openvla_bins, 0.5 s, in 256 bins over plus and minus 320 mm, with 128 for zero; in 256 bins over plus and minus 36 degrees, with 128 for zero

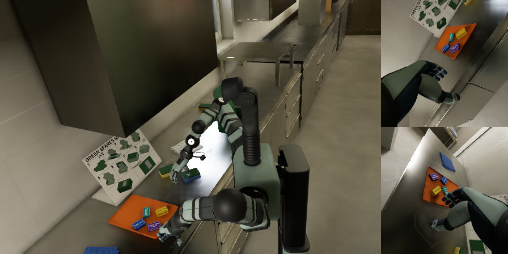R -42 259 1506, 13 87 48, -85 35 -40, 55, tips 12 6 104, 17 73 105, 3 73 105, -11 73 102. L -69 442 1189, 14 87 47, 77 21 -61, 55, tips 12 -6 105, 18 -73 105, 3 -73 105, -11 -73 102. Base. Camera 1975, -14 -87 -48

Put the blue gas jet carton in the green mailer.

128 128 128 128 128 128 175 128 128 128 128 128 128 128 128 128 128 128 128 111 122 146 124 137 141 185 128 129 128 128 127 128 128 127 128 128 127 128 128 128 128
